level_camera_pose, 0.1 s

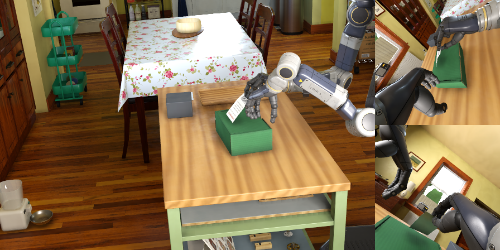R 180 687 1782, -83 53 -16, -52 -85 -11, 0, tips 15 40 124, 23 51 125, 6 53 125, -10 43 56, -22 42 51. L 215 704 1618, 0 100 0, 66 0 -75, 52, tips 15 -13 125, 21 -80 126, 4 -80 126, -13 -81 121, -28 -83 109. Base. Camera 866, -3 40 91, 100 7 0
R545672696417553484448415489000t500500500i500500500m500500500r500500500l500500500 L554676655500600500566500425052t500500500i500500500m500500500r500500500l500500500 B500500500

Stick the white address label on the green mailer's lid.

R544673695t500506498i499496498m499497498l501500500 L554676654500600500566500425052
